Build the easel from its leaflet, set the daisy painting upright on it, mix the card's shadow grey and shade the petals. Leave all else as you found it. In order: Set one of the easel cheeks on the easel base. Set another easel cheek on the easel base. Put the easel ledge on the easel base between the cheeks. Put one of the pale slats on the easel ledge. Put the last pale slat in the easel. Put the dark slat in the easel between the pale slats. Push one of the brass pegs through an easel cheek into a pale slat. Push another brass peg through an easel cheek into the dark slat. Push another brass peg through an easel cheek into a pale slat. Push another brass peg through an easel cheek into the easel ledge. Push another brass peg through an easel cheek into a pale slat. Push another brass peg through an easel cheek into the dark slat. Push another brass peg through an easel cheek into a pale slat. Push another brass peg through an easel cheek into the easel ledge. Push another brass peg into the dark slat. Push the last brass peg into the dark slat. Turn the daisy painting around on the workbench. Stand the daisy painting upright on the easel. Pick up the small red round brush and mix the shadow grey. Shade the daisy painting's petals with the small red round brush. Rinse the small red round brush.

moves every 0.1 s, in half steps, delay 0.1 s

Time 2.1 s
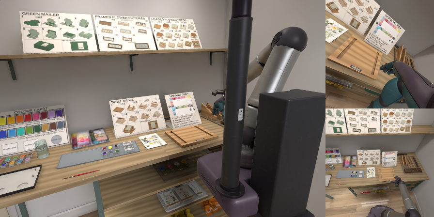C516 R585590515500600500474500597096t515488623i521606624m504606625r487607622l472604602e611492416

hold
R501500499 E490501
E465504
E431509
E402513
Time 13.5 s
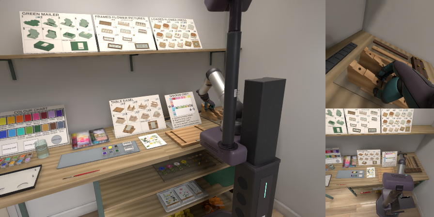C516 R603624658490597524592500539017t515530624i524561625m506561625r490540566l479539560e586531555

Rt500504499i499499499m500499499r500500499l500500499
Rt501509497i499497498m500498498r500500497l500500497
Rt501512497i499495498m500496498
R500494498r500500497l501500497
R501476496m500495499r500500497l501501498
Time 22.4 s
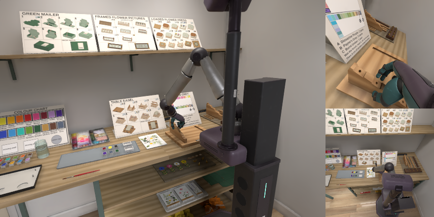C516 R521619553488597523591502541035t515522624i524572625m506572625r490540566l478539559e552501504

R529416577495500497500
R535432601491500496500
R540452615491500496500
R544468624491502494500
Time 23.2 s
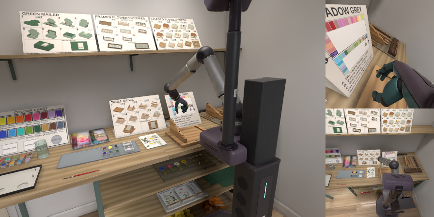C516 R532602585493599513591501541036t515522624i524572625m506572625r490540566l479539560e562499514

hold
hold
hold
hold
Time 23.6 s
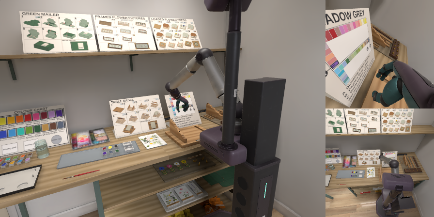C516 R535602593494599512591501540036t515522624i524572625m506572625r490540566l479539560e562501518

B500497500
B500489500
B500477500
B501464501
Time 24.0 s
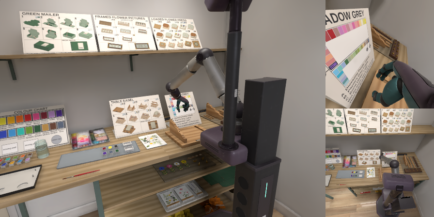C516 R537602594494599512591501540036t515522624i524572625m506572625r490540566l479539560e563501518

B501453501
B501444501
B501438500
B501434501
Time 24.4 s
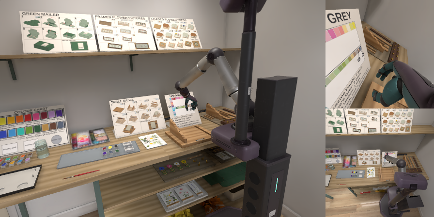C516 R556602603494599512591501541036t515522624i524572625m506572625r490540566l479539560e580501526

B501433501
B501435501
B501439501
B501445501
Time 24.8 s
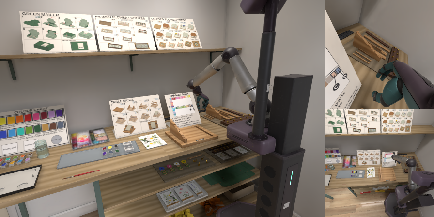C516 R581602614494599512591501541036t515522624i524572625m506572625r490540566l479539560e605501537

B501453500
B501463500
B501475500
B500488500
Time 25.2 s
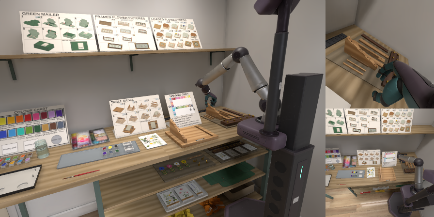C516 R598602622494599512591501541036t515522624i524572625m506572625r490540566l479539560e623501546

hold
hold
hold
hold
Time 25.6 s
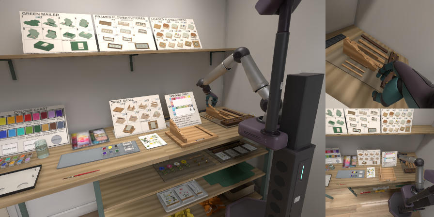C516 R598602622494599512591501541036t515522624i524572625m506572625r490540566l479539560e626501547

hold
hold
hold
R520498542496500499500
R538498586493500496500
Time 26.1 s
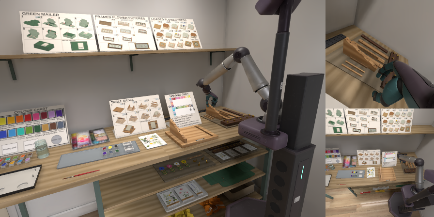C516 R599602622494599512591501541036t515522624i524572625m506572625r490540566l479539560e626501547

R552498620491502496500
R555498627491502496500
R555496625491502496500
R556496623491500496500
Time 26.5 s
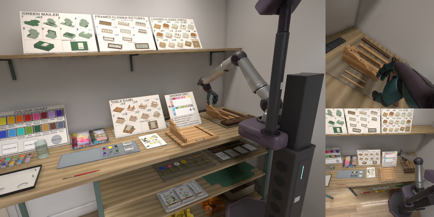C516 R604602637496600508592501540036t515522624i524572625m506572625r490540566l479539560e626508557

R553502618491500496500
R548514607493500496500
R532544570
R518568533e500554541
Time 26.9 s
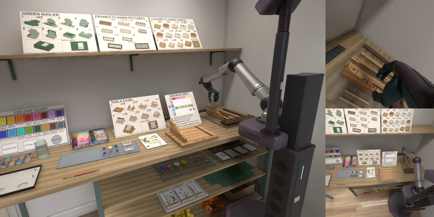C516 R614603660499600500592501540036t515522624i524572625m506572625r490540566l479539560e627520571

R506558508
R502532499
hold
hold
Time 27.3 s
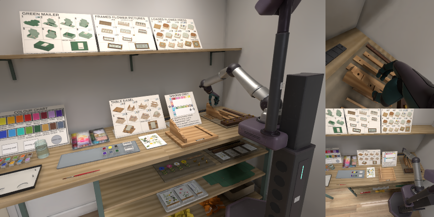C516 R617612664499600500592500540036t515522624i524572625m506572625r490540566l479539560e627527576

hold
R500518500500500498500
R498538500
R498548500
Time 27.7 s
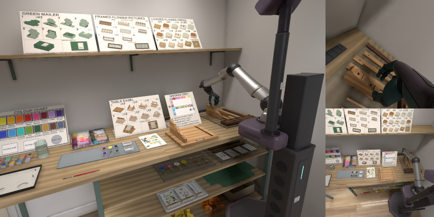C516 R617613664500600500592500540036t515522624i524572625m506572625r490540566l479539560e627527576

R500544500
R502538499
R502536499
R502524499
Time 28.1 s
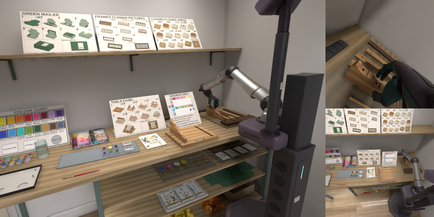C516 R616621664501600500592499540036t515522624i524572625m506572625r490540566l479539560e625531578

hold
R502502499
Rt500504500i500496500m500496500
hold
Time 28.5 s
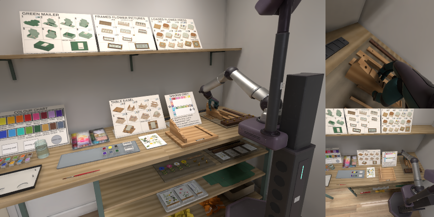C516 R616624665500600500592499540036t515522624i524572625m506572625r490540566l479539560e625532578

Ri500496500
Rt500503500i500496500m500496500
Ri500496500m500496500
Rt500503500i500496500
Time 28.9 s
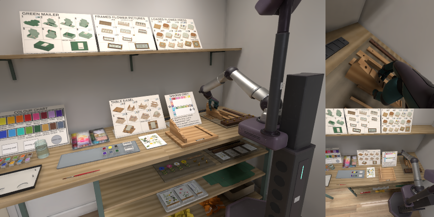C516 R616624665500600500592499540027t515526624i524568625m506568625r490540566l479539560e625532578

Ri500496500m500496500
Rt500503500i500496500m500496500
Rt500503500i500496500
Rt500503500i500496500m500496500
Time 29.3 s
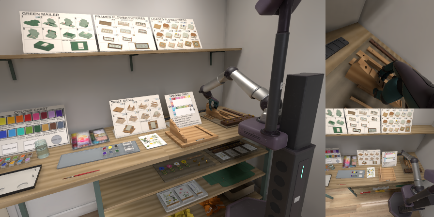C516 R616624665500600500592499540019t515528624i524563625m506563625r490540566l479539560e625532578

Rt500503500i500496500m500496500
Rt500500501i500499500m500501500
Rt500505499i500499499m500500499r500500499l500500499
Rt501510497i499497498m500498498r500500497l500500497
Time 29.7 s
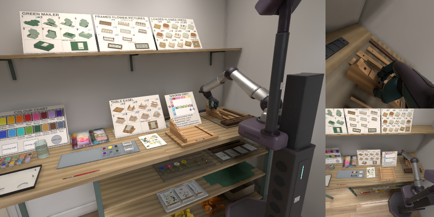C516 R616624665500600500592499540016t515529625i524560626m506560625r490540566l479539560e625532578

R500496498t501511496i499495498m500495498
R500478498t501509497r500500497
R502458499t501509497i499493498m500494498r500500497l501501498
R502442499t501509498l501501498
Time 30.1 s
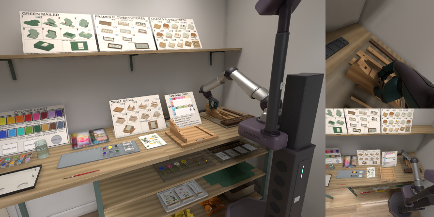C516 R616624664500600500592500540014t515532624i524561625m506561625r490540563l479539557e625532578

R502440499i499494499r500500497l501501498
R502454499r500500497l500500498
hold
Rt501511497m500496499r500501497l500500498
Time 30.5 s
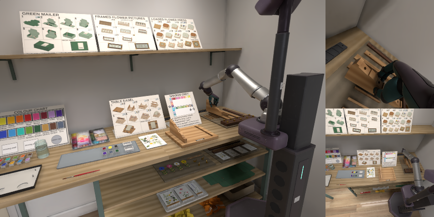C516 R616615664500600500592499540014t515531624i524560625m506560625r490540560l479540555e626528576

hold
hold
R487470470t501510497m499495498r499501499l500501498
R473442442
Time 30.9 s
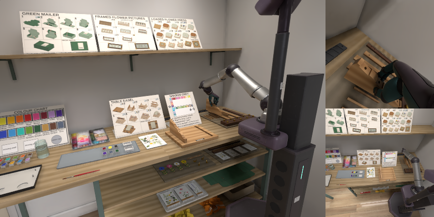C516 R616614664500600500592499540014t515531624i524560626m507560625r491541557l479540553e626528576

R459422416e500424440
R457422407501498502500r500502499e503426437
R454436402e502432435
R451450397501500502500e498440434
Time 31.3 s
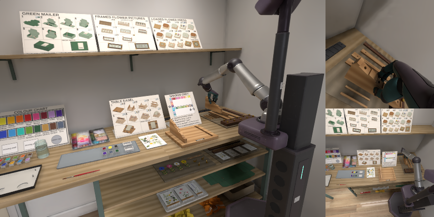C516 R610603653500600501592500540014t515531624i524560626m506560625r490542557l478541551e626516567

R449468390502500500500e496450435
R448482388502500500500
R446492386
R446494386501500502500
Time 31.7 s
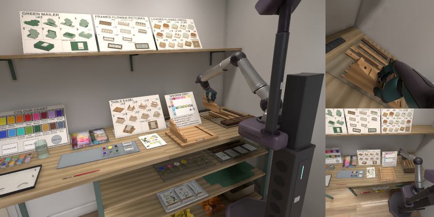C516 R601597635499600503591500540014t515531624i524560626m506560625r490543556l478541551e626507555

R446496386
R446498386501500502500
R446498386501498502500
R446500386
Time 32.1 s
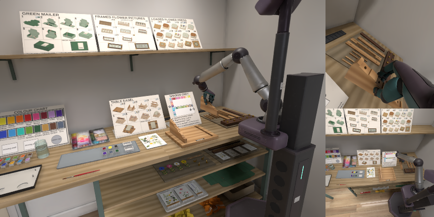C516 R591596615498600504591500541014t515531624i524560626m506560625r490543556l478541551e624502546

R448506386501500502500
R448514388501500502500
R449526390501500502500e479500476
R450536395
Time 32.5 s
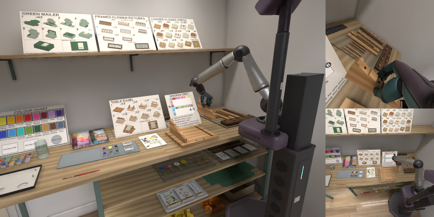C516 R581598596497600505591501541014t515531624i524560626m506560625r490543556l478541551e622499538

R456550403502500500500
R461562416
R475572442
R489572470500498502500
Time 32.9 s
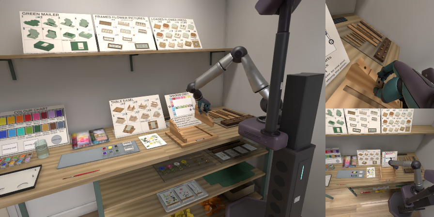C516 R573606579496600507591500541014t515531624i524560626m506560625r490543556l478541551e616501535

R500552490
hold
hold
hold
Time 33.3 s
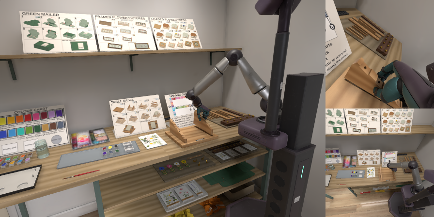C516 R571616575496600507591501542014t515531624i524560626m506560625r490543556l478541551e611505536

hold
R500504502499502498500
R500510502498502493500
R500514502
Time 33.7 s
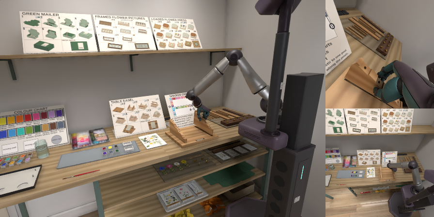C516 R571616575496600507591501542014t515531624i524560626m506560625r490543556l478541551e611505536

R500514500
R502512499
R502512499
R505508497
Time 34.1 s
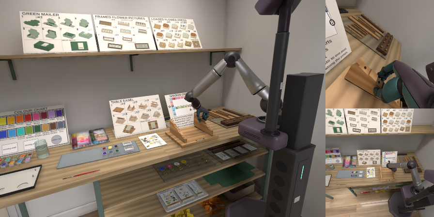C516 R571619575499600506591499541014t515531624i524560626m506560625r490543556l478541551e608507537

R505504495
R505504497498500500500
R502506499496500499500
R501510502494500499500
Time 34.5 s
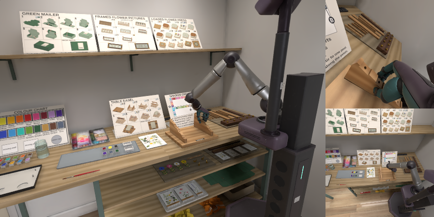C516 R571620575499600505591499541014t515531624i524560626m506560625r490543556l478541551e608508537

R499510504494500499500
R501510504
R501508502
hold
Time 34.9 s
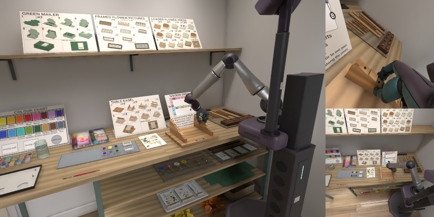C516 R571622575500600502591499541014t515531624i524560626m506560625r490543556l478541551e606510539

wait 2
R502502499t500505499i500497499m500498499
Rt500501500i500500501m500500501
Rt500498500i500502500m500502500
Rt500496500i500504500m500504500
